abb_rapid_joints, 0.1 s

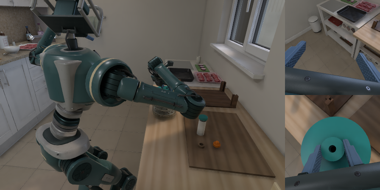R joints 64 48 -59 127 -132 95 65, 476 -175 181, 59 2 -81, 3 -100 0, 45. L joints -8 79 72 135 -92 94 13, 339 386 443, 88 2 -47, -16 -93 -33, 110. Torso joints 330. Base. Camera -329 -717 590, 67 61 -43, 68 -74 1
T_ROB_R: MoveAbsJ [63.6,47.6,-59.2,127.1,-132.1,94.9,64.6], vmax, fine, tool0;
T_ROB_R: g_MoveTo 45.3;
T_ROB_L: MoveAbsJ [-7.9,79.4,71.7,135.0,-92.1,94.4,13.3], vmax, fine, tool0;
T_ROB_L: g_MoveTo 110.0;
Set_torso [330.0];
Set_base [0.0,0.0,0.0];

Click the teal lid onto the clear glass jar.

T_ROB_R: MoveAbsJ [63.2,46.3,-60.0,126.9,-133.4,95.0,65.4], vmax, fine, tool0;
T_ROB_R: g_MoveTo 35.6;
Set_base [0.1,0.1,0.0];
